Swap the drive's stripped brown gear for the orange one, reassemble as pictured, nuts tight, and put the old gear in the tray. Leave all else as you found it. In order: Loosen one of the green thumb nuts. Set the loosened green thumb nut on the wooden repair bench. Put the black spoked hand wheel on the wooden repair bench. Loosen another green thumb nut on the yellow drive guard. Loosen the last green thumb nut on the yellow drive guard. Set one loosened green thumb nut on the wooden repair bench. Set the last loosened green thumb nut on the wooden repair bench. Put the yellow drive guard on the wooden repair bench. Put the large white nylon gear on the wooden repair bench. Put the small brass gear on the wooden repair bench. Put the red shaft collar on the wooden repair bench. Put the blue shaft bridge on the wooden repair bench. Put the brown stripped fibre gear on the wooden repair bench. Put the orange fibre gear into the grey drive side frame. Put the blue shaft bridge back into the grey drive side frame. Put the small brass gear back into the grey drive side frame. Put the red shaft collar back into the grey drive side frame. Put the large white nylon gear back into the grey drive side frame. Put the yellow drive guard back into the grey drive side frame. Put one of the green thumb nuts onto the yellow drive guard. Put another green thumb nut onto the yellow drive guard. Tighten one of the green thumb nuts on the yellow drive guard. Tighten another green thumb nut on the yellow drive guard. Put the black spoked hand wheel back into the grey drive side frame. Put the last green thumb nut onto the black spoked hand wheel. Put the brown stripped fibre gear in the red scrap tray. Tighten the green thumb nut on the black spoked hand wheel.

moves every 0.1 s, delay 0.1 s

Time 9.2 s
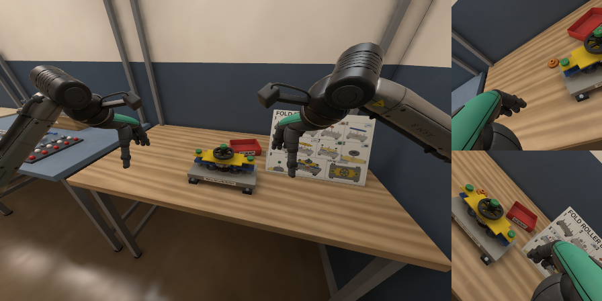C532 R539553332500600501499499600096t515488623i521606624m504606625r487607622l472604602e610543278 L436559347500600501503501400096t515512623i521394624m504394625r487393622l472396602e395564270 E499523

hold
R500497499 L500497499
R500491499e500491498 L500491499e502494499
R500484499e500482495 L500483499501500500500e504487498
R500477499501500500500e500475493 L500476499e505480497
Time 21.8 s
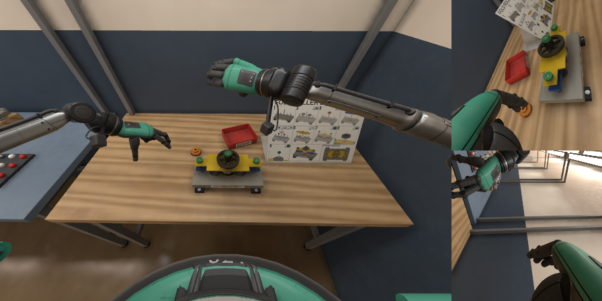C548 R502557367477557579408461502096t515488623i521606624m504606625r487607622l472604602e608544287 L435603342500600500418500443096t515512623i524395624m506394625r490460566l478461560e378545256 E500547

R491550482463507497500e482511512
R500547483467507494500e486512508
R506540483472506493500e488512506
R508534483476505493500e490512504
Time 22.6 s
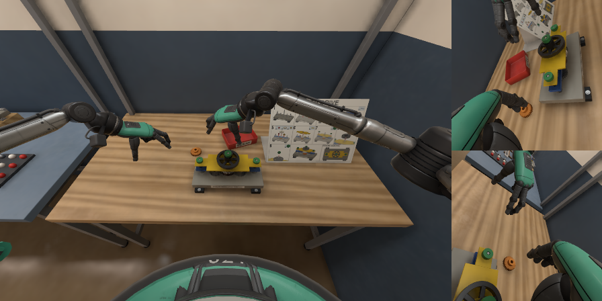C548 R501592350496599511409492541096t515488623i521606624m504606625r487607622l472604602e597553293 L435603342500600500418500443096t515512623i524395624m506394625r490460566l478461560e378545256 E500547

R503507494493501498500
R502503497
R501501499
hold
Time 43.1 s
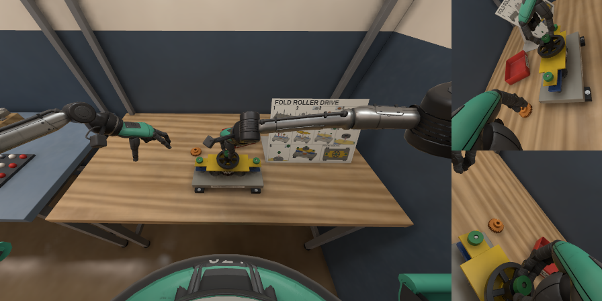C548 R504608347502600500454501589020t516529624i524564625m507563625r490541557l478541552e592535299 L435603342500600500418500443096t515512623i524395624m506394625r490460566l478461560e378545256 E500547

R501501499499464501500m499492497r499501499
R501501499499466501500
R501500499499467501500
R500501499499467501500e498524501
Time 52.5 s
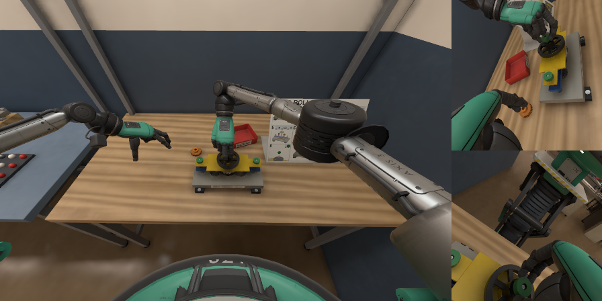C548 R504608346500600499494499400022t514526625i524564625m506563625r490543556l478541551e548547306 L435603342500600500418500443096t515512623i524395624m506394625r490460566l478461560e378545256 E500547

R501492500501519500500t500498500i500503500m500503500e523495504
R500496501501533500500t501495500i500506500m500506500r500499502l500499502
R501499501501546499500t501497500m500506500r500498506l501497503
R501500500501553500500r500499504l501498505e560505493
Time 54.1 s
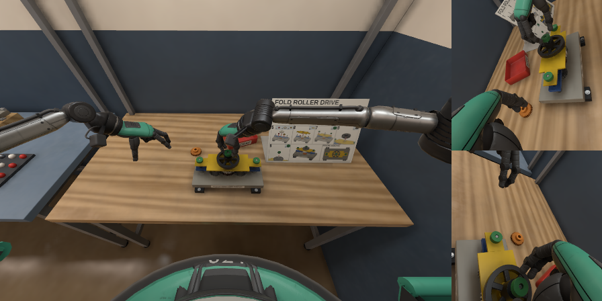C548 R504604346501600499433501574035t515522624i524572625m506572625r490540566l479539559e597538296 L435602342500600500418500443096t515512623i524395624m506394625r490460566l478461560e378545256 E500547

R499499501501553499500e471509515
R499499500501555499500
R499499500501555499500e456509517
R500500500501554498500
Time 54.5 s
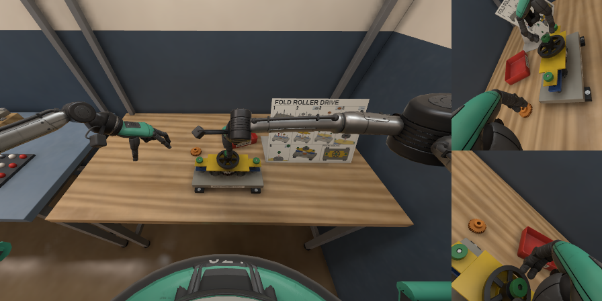C548 R504604346499600500499500600035t515522624i524572625m506572625r490540566l479539559e587542301 L435603342500600500418500443096t515512623i524395624m506394625r490460566l478461560e378545256 E500547

R500500500500554498500e452513511
R500501499499555499500e451507509
R500502498500547499500e457497507
R500507498500529498500
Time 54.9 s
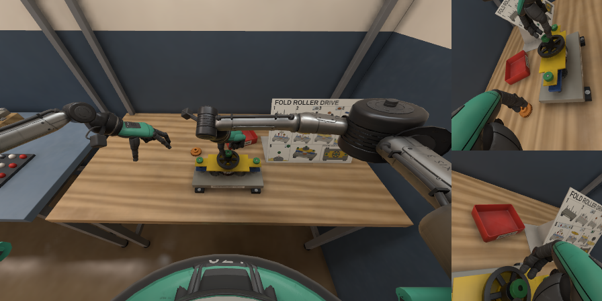C548 R504605347499600500570501571035t515522624i524572625m506572625r490540566l479539559e568546306 L435603342500600500418500443096t515512623i524395624m506394625r490460566l478461560e378545256 E500547

R500510499499512499500
R501508499
hold
R501500499500500499500
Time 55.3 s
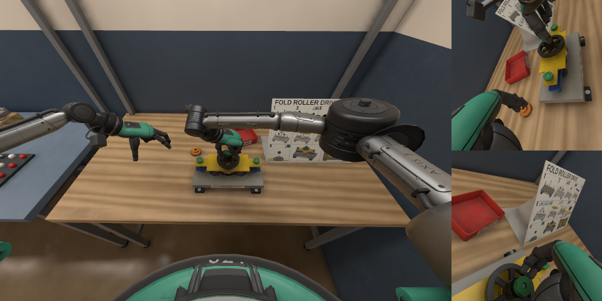C548 R504608346500600500586500550035t515522624i524572625m506572625r490540566l479539559e561547307 L435603342500600500418500443096t515512623i524395624m506394625r490460566l478461560e378545256 E500547

hold
hold
Rt500505500i500497500m500496500
Ri500496500m500495500
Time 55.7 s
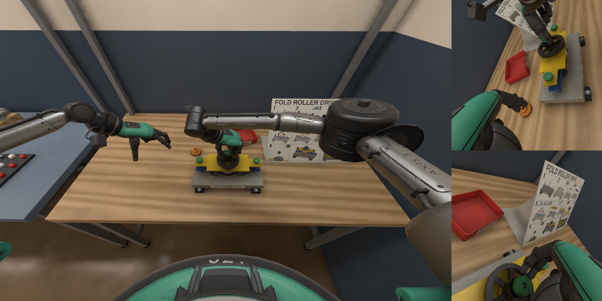C548 R505608346501600500586499550035t515522624i524572625m506572625r490540566l479539559e561547307 L435603342500600500418500443096t515512623i524395624m506394625r490460566l478461560e378545256 E500547

Rt500505500m500495500
Rt500505500i500496500m500495500
Rt500505500i500496500m500495500
Rt500499500m500495500
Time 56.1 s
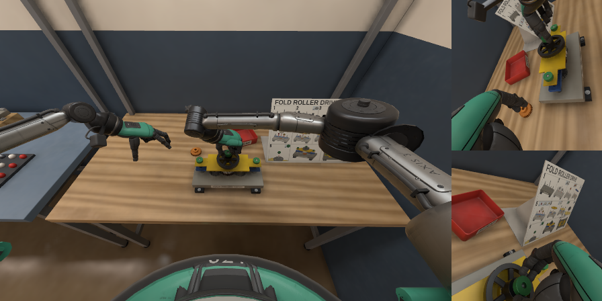C548 R504608346501600500586499550025t515527625i524568625m506566625r490540566l479539559e561547307 L435603342500600500418500443096t515512623i524395624m506394625r490460566l478461560e378545256 E500547

Ri500499501m500499500
Rt500507498i499499500m500498499r500500499
Rt501515496i499496499m500496498r500500497l500500498
Rt501513497
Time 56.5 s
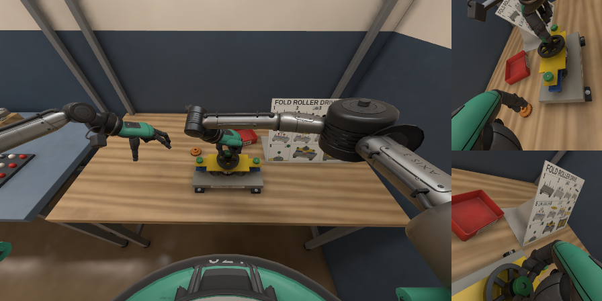C548 R504608346501600500586499550022t515527624i524565626m506564625r490540566l479539559e561547307 L435603342500600500418500443096t515512623i524395624m506394625r490460566l478461560e378545256 E500547

R500499500500492500500m500495498r500500497l501500497
R500499501500471501500t501512497i499495498m499494497r500500497l501501497e523488500
R501500501499452501500r500500497
R501499500499443500500t501513496m500493497r500500497l500500498e545481494
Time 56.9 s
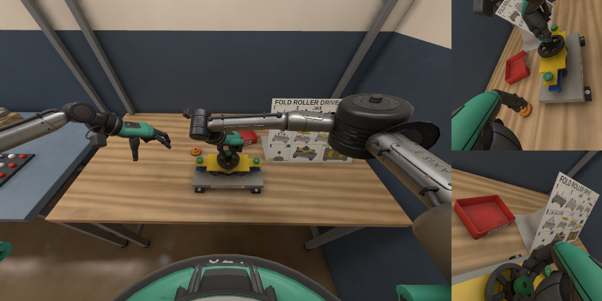C548 R504608346501600500570500572021t515529624i523565625m506564625r490540562l479540556e565545307 L435603342500600500418500443096t515512623i524395624m506394625r490460566l478461560e378545256 E500547

R500499500499442500500t501515496i500494499r500500497l500500498
R500500500499442501500t500517495i500493498l500500498e546486486
R500500500499443501500m500493497r500501497l500501498
R500500500500444501500l500501498e538490483
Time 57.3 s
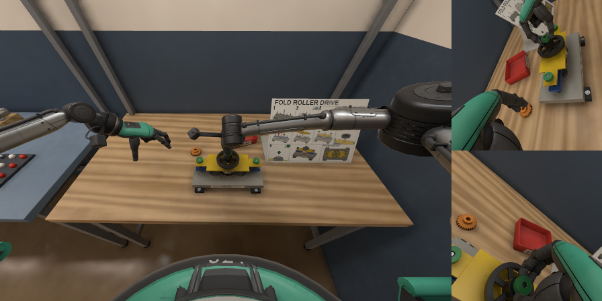C548 R504608346502600499494501600020t515529624i524565625m506564625r490540559l479540553e583538303 L435603342500600500418500443096t515512623i524395624m506394625r490460566l478461560e378545256 E500547

R500500499499447501500e526486487
R500500499499454502500e514483492
R500500500499461502500m499491497r499501499l500501499
R500500500499465501500
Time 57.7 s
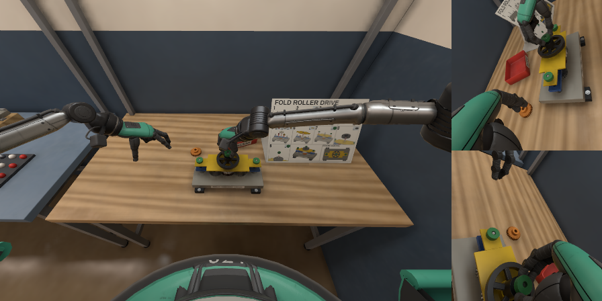C548 R504608346501600500430501572020t514530624i524565625m506564625r491541557l479541551e594533298 L435603342500600500418500443096t515512623i524395624m506394625r490460566l478461560e378546256 E500547

R500500500500466501500
R500500500500466501500t502516495r500502499
R499500500499466501500e499531500
R499500499499462500500e491542502
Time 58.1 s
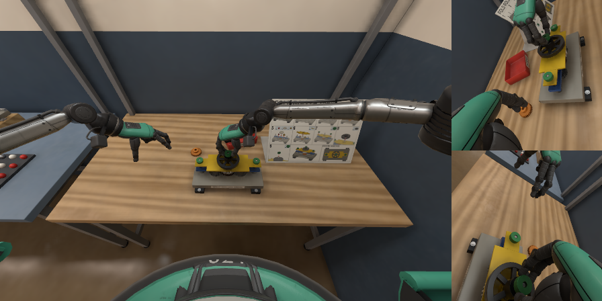C548 R505608347501600500405501530020t515530624i524565625m505564625r490542556l478542551e595534298 L435603342500600500418500443096t515512623i524395624m506394625r490460566l478461560e378545256 E500547

R500500499499453500500
R500500499499446500500
R499500498499443501500
R500500498500443501500
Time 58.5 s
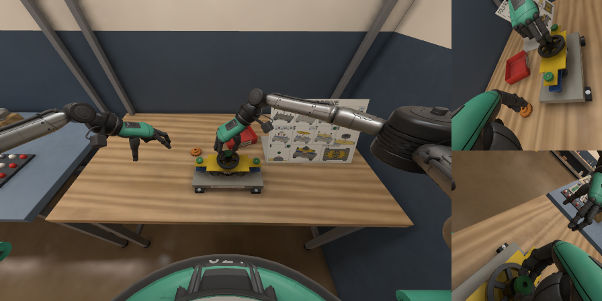C548 R505608347501600500407501463020t515530624i524565625m505564625r490543555l478542551e586547301 L435603342500600500418500443096t515512623i524395624m506394625r490460566l478461560e378545256 E500547

R500500498500443500500
R500499499500442499500e433493511
R500499499500442499500
R500498499500453499500m501493497
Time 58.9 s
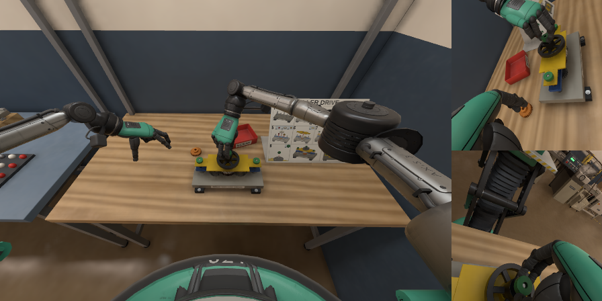C548 R504607346499600500464500407020t515529624i524564625m505563625r490543555l478542551e562547306 L435603342500600500418500443096t515512623i524395624m506394625r490460566l478461560e378545256 E500547

R501498498500474498500
hold
R502499499
hold
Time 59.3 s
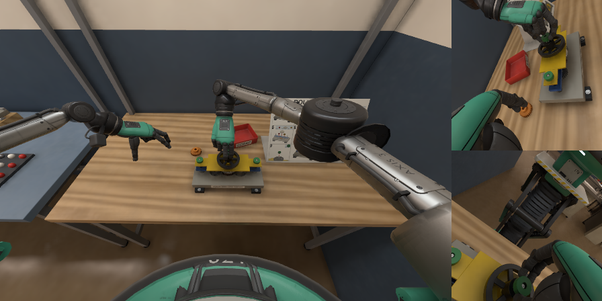C548 R504607346500600499497499400020t515528624i524564624m506563624r490543555l478542551e548546306 L435602342500600500418500443096t515512623i524395624m506394625r490460566l478461560e378545255 E500547

hold
R501499499501501499500t500510497i499497499m500497499
R501498499501502499500t500501500i500499500m500499500
R501496499501505499500t500499500i500501500m500501500
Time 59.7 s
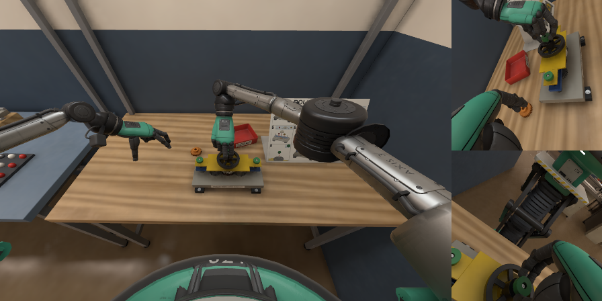C548 R504607346500600499496499400021t515527624i524564624m506563624r490543555l478542551e548546306 L435603342500600500418500443096t515512623i524395624m506394625r490460566l478461560e378545256 E500547

R501493500501507499500t500499500i500502500m500502500
R502491501501512499500t501500500i500503500m500503500
R501492501501519500500t501499500i500504500m500503500e523496502
R501496501501533500500t500496499i500505500m500506500r500499502l500499501e539498500
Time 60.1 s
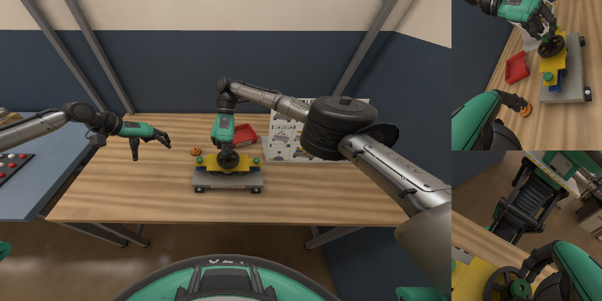C548 R504605346501600500483500402025t515525625i524566624m506565625r490543555l478542551e551546307 L435602342500600500418500443096t515512623i524395624m506394625r490460566l478461560e378545256 E500547

R501499500501546500500t500496500i500504501r500498506l501498506e553503497
R501500500500553500500t500498500i500503501m500505501r500498504l500499504
R501500500501555500500i500502501r500499507l500499503e561502487
R501500500501555501500r500499505l501498503
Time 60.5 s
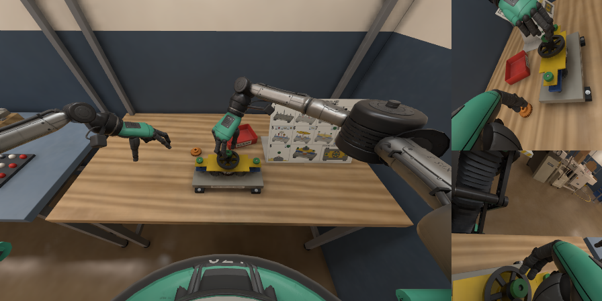C548 R504604346502600500426501432034t515522624i524571625m506571625r490541560l478540555e570547305 L435603342500600500418500443096t515512623i524395624m506394625r490460566l478461560e378545256 E500547

R501500499501554501500l501498503
R500499500501552501500r500500502e541489483
R500499500501549501500r500500501l500500501
R500499500501545501500r500500501l500501501
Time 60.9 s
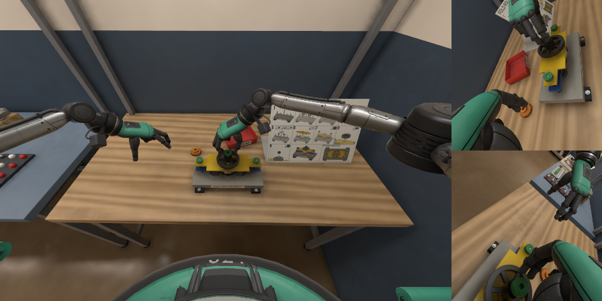C548 R505604347502600500400502502035t515522624i524571626m506572626r490540565l479538558e591544299 L435603342500600500418500443096t515512623i524395624m506394625r490460566l478461560e378545256 E500547

R499500499501541501500
R499500499501539500500l500501501
R500500499501539500500l500500501
R500500500501541500500
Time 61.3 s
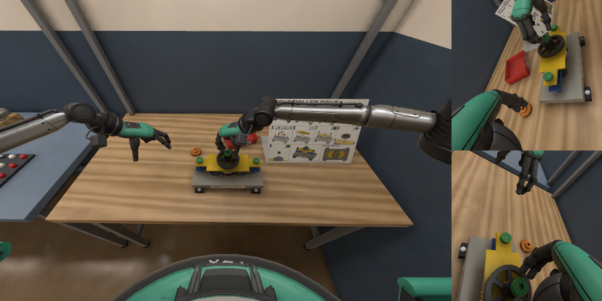C548 R504605346501600499418501558035t515522624i524571626m506572626r490540566l479539559e597538296 L435603342500600500418500443096t515512623i524395624m506394625r490460566l478461560e378545256 E500547

R499499500501544500500
R499499500501548499500
R499499501501552499500
R499499501501554499500e464509517
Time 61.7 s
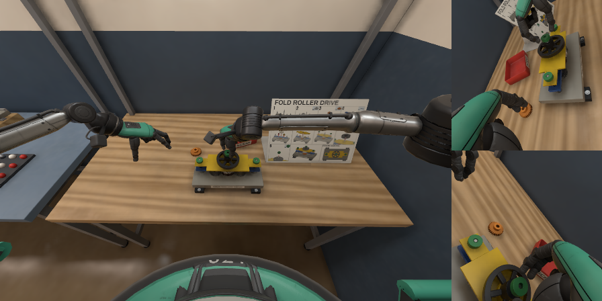C548 R504604346500600500470500595035t515522624i524571626m506572626r490540566l478539559e594540298 L435603342500600500418500443096t515512623i524395624m506394625r490460566l478461560e378545256 E500547

R499500500501555499500
R499500500500555499500e453510515
R500500499500555499500
R500500499500554498500e451506509
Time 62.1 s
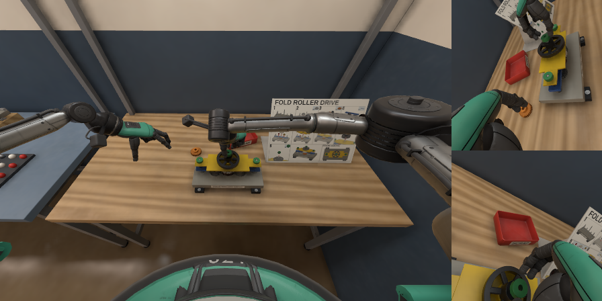C548 R504604347499600500547500588035t515522624i524571626m506572626r490540566l478539559e578544304 L435603342500600500418500443096t515512623i524395624m506394625r490460566l478461560e378545256 E500547

R500503498499547498500e457495507
R500507499500529499500e471490505
R501510499500512499500e486493502
R501507499e494496501
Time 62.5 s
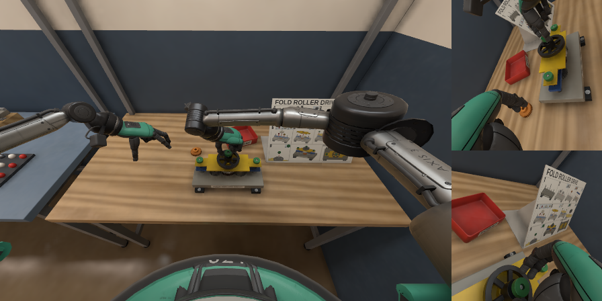C548 R505606346500600501586499551035t515522624i524571626m506572626r490540566l478539559e562543307 L435603342500600500418500443096t515512623i524395624m506394625r490460566l478461560e378545256 E500547

Re498499500
R500500499499500500500
R500499500
hold
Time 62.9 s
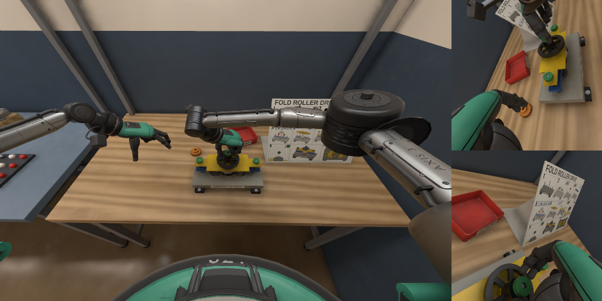C548 R504608346501600500586500550035t515522624i524571626m506572626r490540566l478539559e560543307 L435603342500600500418500443096t515512623i524395624m506394625r490460566l478461560e378545256 E500547

Rt500505500i500495500m500495500
Ri500494500m500494500
Rt500505500i500494500m500494500
Rt500505500i500494500m500494500
